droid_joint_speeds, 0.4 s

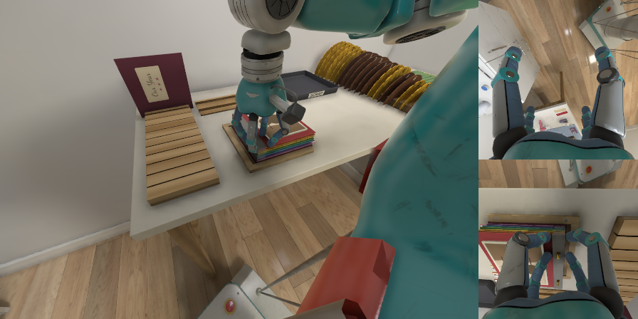R joints 32 59 -50 134 61 -99 48, 291 -273 35, -2 -6 -100, 92 39 -5, 37, tips 0 -25 123, 26 0 123, 0 25 123, -25 0 123. L joints 80 105 -58 110 -67 103 -62, 344 467 347, 0 1 -100, 0 -100 -1, 126, tips 0 73 123, 73 0 123, 0 -73 123, -73 0 123. Torso joints 475. Base. Head -45 46. Camera 133 -57 248, 49 -49 -72, -71 -71 0

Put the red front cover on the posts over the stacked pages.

[0.03, 0.01, 0.03, 0.03, 0.05, -0.03, 0.02, 0.69, 0.000, 0.003, 0.000, -0.010, 0.000, -0.002, 0.000, -0.009, -0.002, 0.007, 0.000, 0.000, 0.00, 0.00, 0.00, 0.00, 0.00, 0.00, 0.00, 0.00, 0.000, 0.000, 0.000, 0.000, 0.000, 0.000, 0.000, 0.000, 0.000, 0.000, 0.000, 0.000, 0.000, 0.000, 0.000, 0.000, 0.00, 0.00]
